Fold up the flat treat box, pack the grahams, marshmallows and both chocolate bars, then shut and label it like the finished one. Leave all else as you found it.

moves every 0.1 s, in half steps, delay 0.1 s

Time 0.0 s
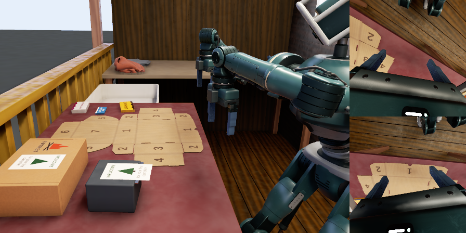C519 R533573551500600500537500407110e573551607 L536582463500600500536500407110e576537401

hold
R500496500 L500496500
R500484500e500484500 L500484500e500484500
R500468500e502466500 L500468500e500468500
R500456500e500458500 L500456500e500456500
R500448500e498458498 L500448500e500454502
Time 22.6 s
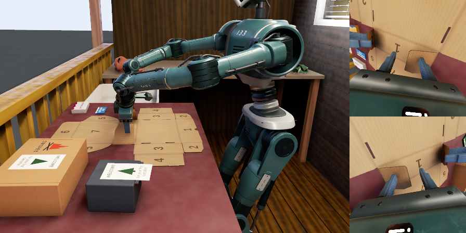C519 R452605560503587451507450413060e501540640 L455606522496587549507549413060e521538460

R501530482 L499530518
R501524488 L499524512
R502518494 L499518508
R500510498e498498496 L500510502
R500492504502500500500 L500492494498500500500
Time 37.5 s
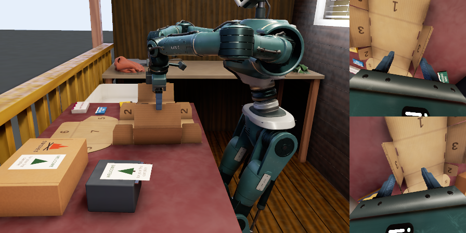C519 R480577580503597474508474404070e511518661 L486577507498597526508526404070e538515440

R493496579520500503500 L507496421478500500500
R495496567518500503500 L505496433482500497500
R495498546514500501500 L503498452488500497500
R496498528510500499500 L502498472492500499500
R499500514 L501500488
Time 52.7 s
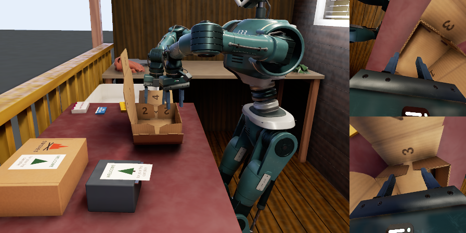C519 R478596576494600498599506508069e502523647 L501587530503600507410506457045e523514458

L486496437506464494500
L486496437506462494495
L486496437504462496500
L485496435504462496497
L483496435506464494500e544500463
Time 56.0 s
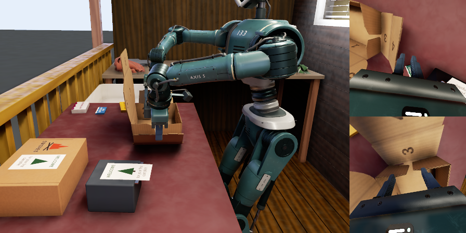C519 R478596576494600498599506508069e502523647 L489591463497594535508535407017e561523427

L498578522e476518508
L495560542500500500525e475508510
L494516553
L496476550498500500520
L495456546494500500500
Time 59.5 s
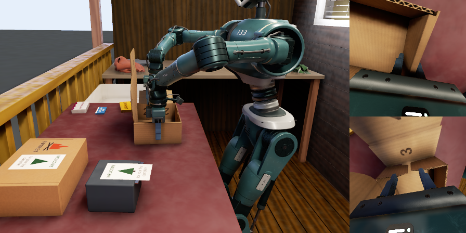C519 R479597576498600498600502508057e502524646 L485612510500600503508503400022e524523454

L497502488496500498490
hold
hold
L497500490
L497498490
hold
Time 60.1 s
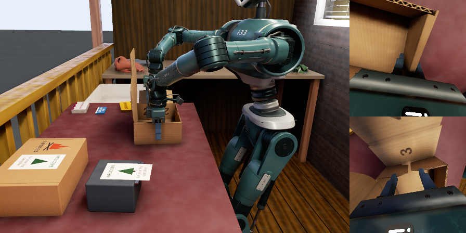C519 R479597576498600498600502508057e502524646 L485612510500600503508503400020e524523454

hold
L497500490496500500490
hold
hold
L497502492
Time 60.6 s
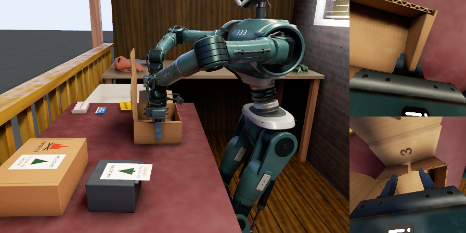C519 R479597576498600498600502508057e502524647 L485611510500600502508502400018e524523454

hold
hold
L497500492
L497498492
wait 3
L497498492
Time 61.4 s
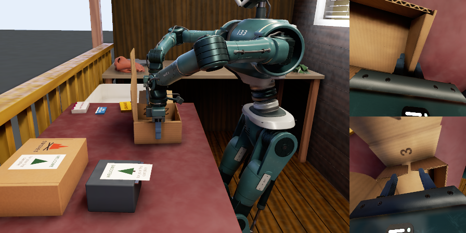C519 R479597576498600498600502508057e502524647 L485611509500600502508502400017e524523454

hold
hold
L498500494
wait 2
L498504498498500498510
L496508500498500498506
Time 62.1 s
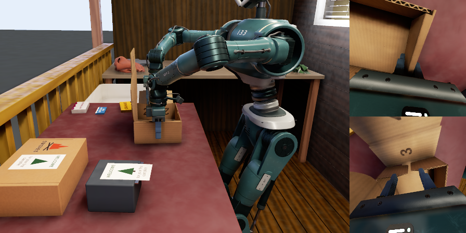C519 R479597576498600498600502508057e502524647 L485611509500600502508502400016e524523454

L496516502
L498522500498498500495
L498516498
L498506500500500500482
L498502500
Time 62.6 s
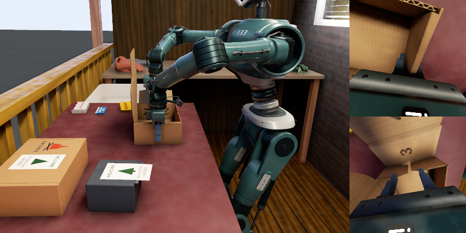C519 R479597576498600498600502508057e502524646 L485614509500600500509500400018e523524455

L498500500
L498498500
L498496502
L498494502
hold
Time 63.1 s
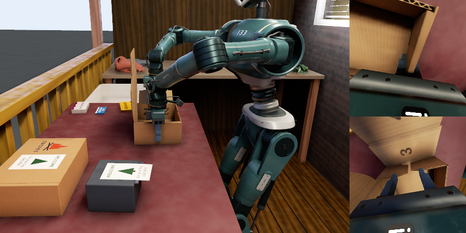C519 R479597576498600498600502508057e502524646 L485613509500600499508499400010e524524454

L498496502
hold
hold
hold
L498506502504500500504
L498512502
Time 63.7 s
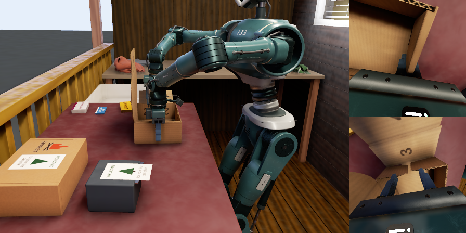C519 R479597576498600498600502508057e502524647 L485613509500600499508499400010e524524455

L498518502
L498520502
L498526502
L498530502
L498530502
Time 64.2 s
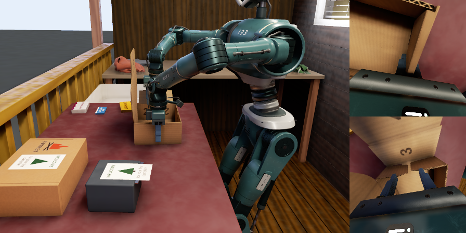C519 R479597576498600498600502508057e502524646 L485614508499600500508500400011e524525455

hold
L500524502502500498504
hold
hold
hold
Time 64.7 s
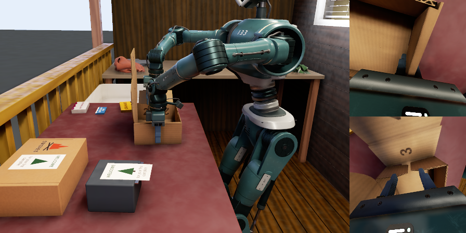C519 R479597576498600498600502508057e502524646 L485615508499600500508500400010e524526455

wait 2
R504514506 L500514502502500498512
R505498508 L500502502502500498518
R503472512502508496500e502498502 L500462502e506474494
R503448514500516496496e509472517 L498414500500500500504e513448485
R502452522496526496500e514468525 L488394497e511444491
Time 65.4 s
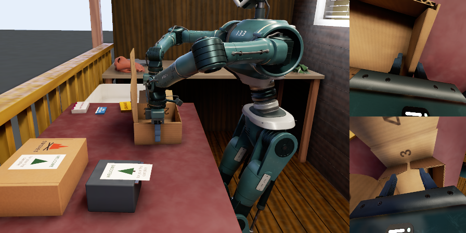C519 R479593577500600499600500504060e502524648 L485610509500600500508500400028e524524454

R498474528496534496497 L472400496500500500474e508452497
R496490532496538494500 L454432497e497472510
R496492532496538494496 L446468496
R498494532496538494500 L456498497
R498494530495538492497 L470514498
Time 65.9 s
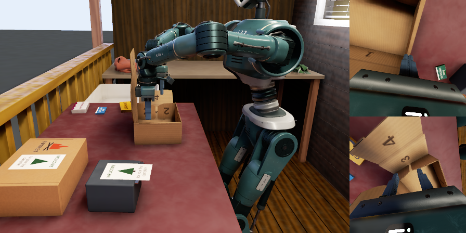C519 R479587585503600495596495473049e507520655 L475592508500600500508500400000e524514455

R498494530493538492500 L486522499
R498494532496538494497 L494524498
R498494532496538494500 L500524500
R496494530496538494497 L500522500
R496496530496538494500 L500526498
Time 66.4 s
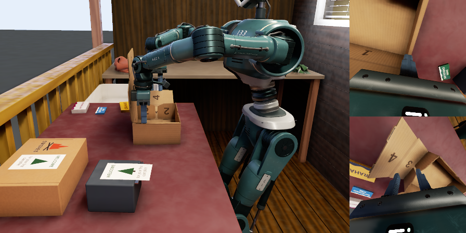C519 R479585594506599488580488441040e513521663 L472596508500600501508501400000e522517457

R494496530496536494497e526496528 L500528498
R494496530495536492500e524496524 L500526498
R494496530495538492497e524500522 L500522496
R494496530495538492500e526504524
R494494530496538494497e526502522
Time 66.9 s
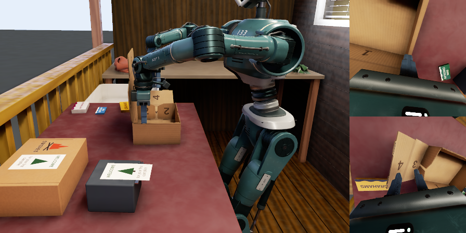C519 R478584602506598482554481418034e519520670 L472596508500600501508501400000e522517457

R492494531496538494500
R494496530496538494496 L500520498
R492498535493538492500
R493504537491536493493
R493518545490528495500
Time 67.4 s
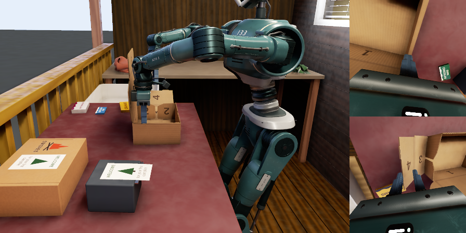C519 R477582611504597475521474406023e527521677 L472596508500600500508500400000e522518457

R494532551488520495500
R493532543488512497500
R494526526492504499500
R497514510
R498506502500500500497
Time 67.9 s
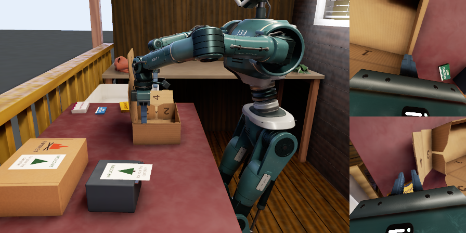C519 R476588621503594465508465407020e535525682 L472596508500600500508500400000e522518457

R498502500500500500497
hold
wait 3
R496500498
R496500496
hold
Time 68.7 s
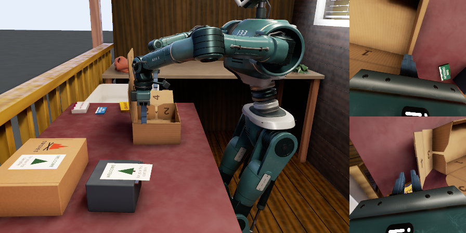C519 R476588621503594465508465407017e535525682 L472596508500600500508500400000e522518457

hold
hold
R500540500
R502578498500502500514
R503588484e481516489
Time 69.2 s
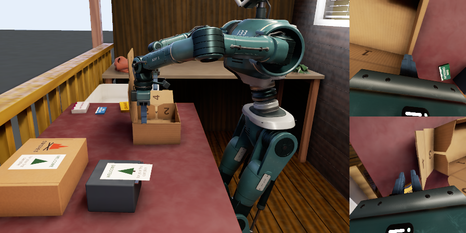C519 R476594621503594465508465407017e535526682 L472596508500600500508500400000e522518457

R502570468500502500524e471510482
R501522456
R501478454502500500519
R499456454506500500500
R501458456512500499517
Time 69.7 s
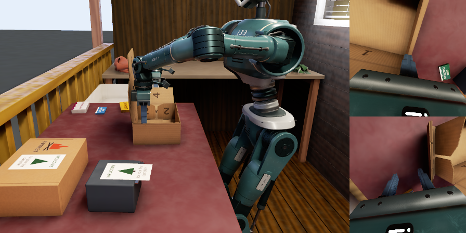C519 R477601611502594466507466406056e530527679 L472596508500600500508500400000e522517457

R501458456518500501500
R501460452522500500500
R502462442524500500500
R503468434526500502500
R503476428524500502500e437466426
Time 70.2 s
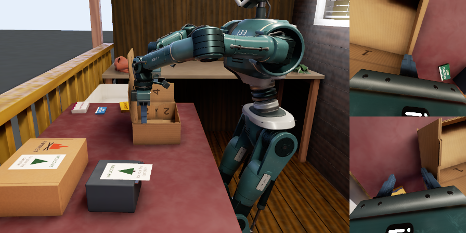C519 R478590598501599484507484402069e519522670 L472596508500600500508500400000e522517457

R503488426520500501513
R503500432514500499500
R502508442510500499500
R500518448
R500526450
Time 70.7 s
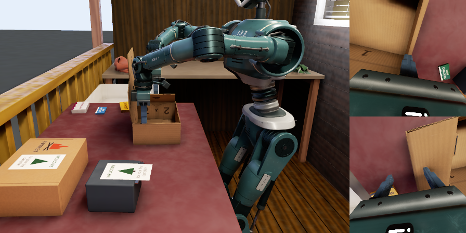C519 R479588581500600500507500400081e505517651 L472596508500600500508500400000e522518457

R501536458
R500544468498500500485
R500556474
R500562476500500500481e488524473
R499564486
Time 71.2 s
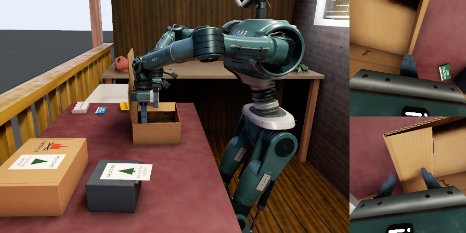C519 R480599572500600499507499400065e500522642 L472596508500600500508500400000e522518457

R498562498500500500487
R498560506500498498500
R498552506498498498490
R499536508498500498483
R499518512496500500490
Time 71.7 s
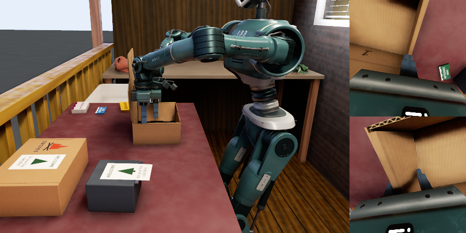C519 R480611573500600501507501400043e499528639 L472596508500600500508500400000e522518457

R499506512496500500490
R497500516498500498490
R495496516500500498467
R497496516
hold
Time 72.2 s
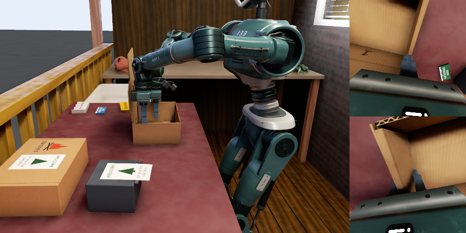C519 R480612575501600498507498400027e500529643 L472596508500600501508501400000e522518457

hold
hold
hold
hold
R498504502504500500510
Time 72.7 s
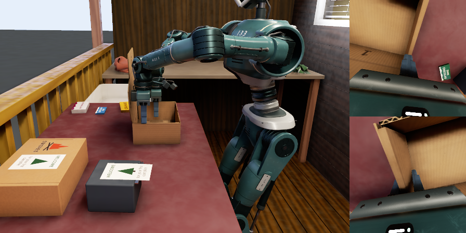C519 R480611576501600497507497400022e501529644 L472596508500600501508501400000e522518457

R498508500504500500506
R498514498
R498514496502500500495
R498510498502500500500
R496504500502500500490
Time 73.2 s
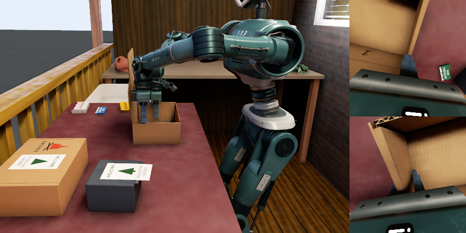C519 R480613576501600499507499400025e500530643 L472596508500600501508501400000e522518457

R496502500500500500490
R496498502500500500490
R496496502502500500490
R496496502502500500490
R496498502502500500490
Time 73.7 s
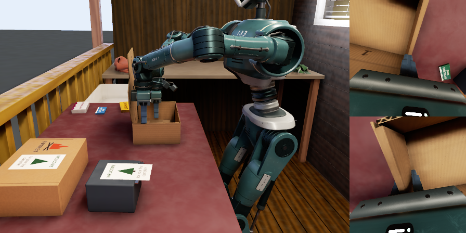C519 R480613576501600499507498400020e500530643 L472596508500600501508501400000e522518457

R498498502
hold
hold
hold
hold
R498500500
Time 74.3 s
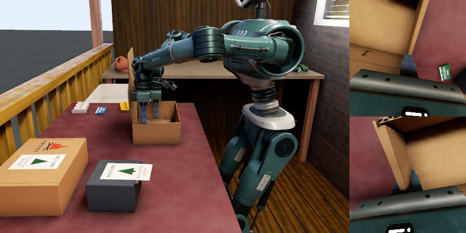C519 R480612576501600499507499400018e501529644 L472596508500600501508501400000e522518457

hold
hold
R498500500
hold
R498500500500500500490
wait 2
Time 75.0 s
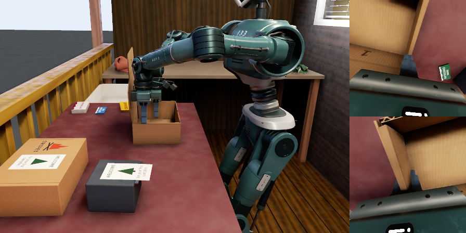C519 R480612577501600499507498400016e501529644 L472596508500600500508500400000e522518457

R498502498502500500492
R498502498502500500493
R498502496500500500493
R498500496500500500494
R498500496
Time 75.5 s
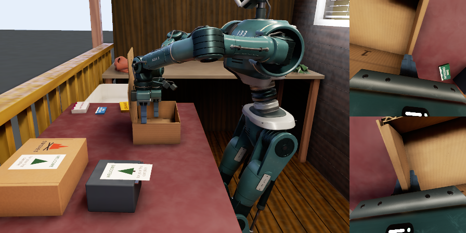C519 R480612577501600499507499400012e501529644 L472596508500600500508500400000e522518457

hold
Re498494494
R498498496
hold
hold
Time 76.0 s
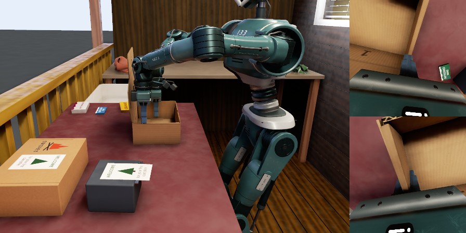C519 R480612577500600500507500400012e500528643 L472596508500600500508500400000e522517457

hold
R498506494498500500504
R498514494
R498520494
R498520494
R498524494
